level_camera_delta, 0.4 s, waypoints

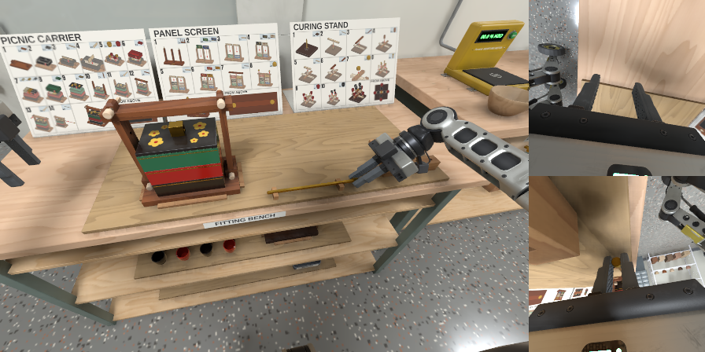R 237 416 389, -70 71 -12, 18 0 -98, 14. L -488 313 319, 0 100 0, -17 0 98, 52. Base. Head -10 46. Camera 446, 0 72 69, 100 0 0

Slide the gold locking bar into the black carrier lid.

R484423524500500500486 L500500500 B500500500 E500500
